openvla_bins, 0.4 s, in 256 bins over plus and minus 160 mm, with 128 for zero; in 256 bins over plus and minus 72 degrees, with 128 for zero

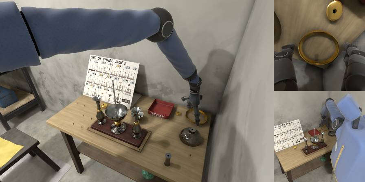R 404 161 1099, 16 84 52, 3 -54 84, 152, tips 0 -91 177, 15 90 178, -15 90 178. Base. Camera 1493, -2 -84 -54

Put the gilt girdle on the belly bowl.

128 133 131 128 128 128 255 128 128 128 128 128 128 128 128 128 128 128 128
